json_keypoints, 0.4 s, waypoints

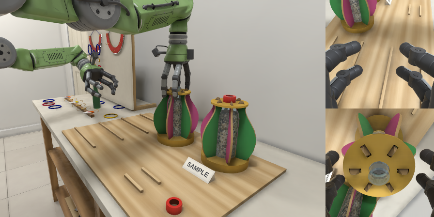R 664 -172 936, 0 1 -100, 95 32 1, 104, tips 19 -60 147, 18 60 146, -18 60 146, -18 -60 147. L 566 95 917, 3 -87 -50, -100 -3 0, 49, tips 18 33 146, 18 -32 146, -18 -32 146, -18 32 146. Base. Camera 117 -607 1066, 71 65 -27, 67 -74 1
{"right": {"points": [663.8, -173.0, 1055.6, 605.6, -191.4, 935.1, 723.0, -151.9, 936.1], "thumb": [19.0, -60.2, 147.0], "index": [18.4, 59.7, 146.3], "middle": [-18.4, 60.2, 146.3], "ring": [-18.4, -59.7, 146.9]}, "left": {"points": [562.4, 199.1, 976.5, 531.1, 94.0, 916.7, 600.1, 96.2, 916.7], "thumb": [18.1, 32.7, 146.3], "index": [18.4, -32.4, 146.5], "middle": [-18.4, -32.1, 146.4], "ring": [-18.4, 32.0, 146.0]}, "base": [0.0, 0.0, 0.000]}

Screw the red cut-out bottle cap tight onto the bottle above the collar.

{"right": {"points": [663.2, -172.9, 1094.1, 604.8, -191.5, 973.7, 722.6, -151.8, 974.6], "thumb": [19.0, -60.4, 147.0], "index": [18.4, 60.6, 147.0], "middle": [-18.4, 60.7, 147.0], "ring": [-18.4, -59.5, 146.9]}, "left": {"points": [562.5, 199.0, 976.4, 530.9, 93.9, 916.7, 600.3, 96.0, 916.6], "thumb": [18.0, 32.9, 146.3], "index": [18.4, -32.6, 146.5], "middle": [-18.4, -32.4, 146.4], "ring": [-18.4, 31.6, 146.0]}, "base": [0.1, 0.0, 0.000]}
